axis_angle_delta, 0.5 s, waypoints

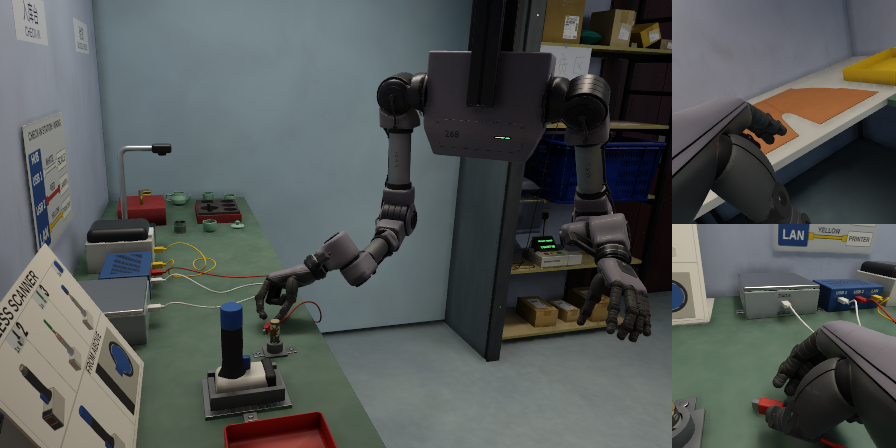R 460 -358 37, 57 -3 -82, 13 -98 13, 19, tips 15 30 124, 22 64 125, 5 64 125, -11 40 66, -27 37 59. L 379 308 140, 43 -20 -88, -84 -46 -30, 96, tips 15 12 123, 26 -105 124, 5 -106 125, -16 -106 122, -40 -102 103. Base. Camera 1405 231 569, -88 -40 -27, -43 90 3

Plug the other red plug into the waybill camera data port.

right position: 0.7 0.0 -1.9; rotation: -0.24 0.90 -0.36 1.8; gripper: 1.9; thumb: 0.0 0.0 0.0; index: 0.0 0.0 0.0; middle: 0.0 0.0 0.0; ring: 0.0 0.0 0.0; little: 0.1 0.0 0.0
left position: 0.0 0.0 0.0; thumb: 0.0 0.0 0.0
base: 0.0 0.0 0.0
